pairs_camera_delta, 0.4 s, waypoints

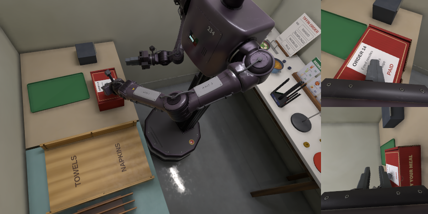R -185 -255 1124, -100 10 1, 5 41 91, 20. L -306 -125 1134, -56 -17 81, 75 -51 41, 0. Base. Camera 1077, 15 -47 -87

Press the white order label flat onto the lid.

R: position x=-1 y=-1 z=+1 | L: position x=+25 y=-11 z=+2 rotation rx=-0.1 ry=+0.3 rz=-0.1 | base forward=+0 left=+0 turn_left=+0.0
